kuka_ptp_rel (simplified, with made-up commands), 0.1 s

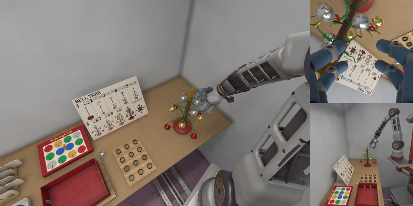R joints 58 7 134 44 37 143, 518 -280 344, 44 9 -89, -52 84 -17, 45, tips 19 -31 146, 18 30 147, -18 30 147, -18 -31 147. Torso joints 521. Base. Camera 360 223 939, 43 -46 -78, -73 -68 0

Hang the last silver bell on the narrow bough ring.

PTP_REL {A1 -2.66, A2 -2.71, A3 -0.32, A4 -1.55, A5 0.72, A6 -1.83}
GRIP(45.3)
